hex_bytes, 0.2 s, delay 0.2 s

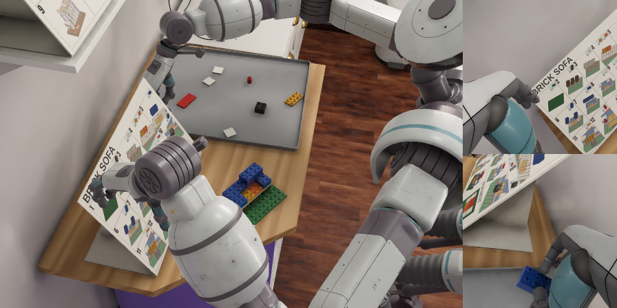R -216 1121 1183, 1 100 0, -69 1 -72, 13, tips 24 34 134, 26 79 136, 9 55 79. L -189 880 630, 0 100 0, 87 0 -49, 119, tips 21 14 152, 30 -130 154, 6 -130 154. Base. Camera 1183, 0 75 66, 100 -1 0

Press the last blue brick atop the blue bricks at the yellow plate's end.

9AA6D07AC7EB810997FFF800800800800800800800800800800800800800800800000800800800800800800800800800800800800
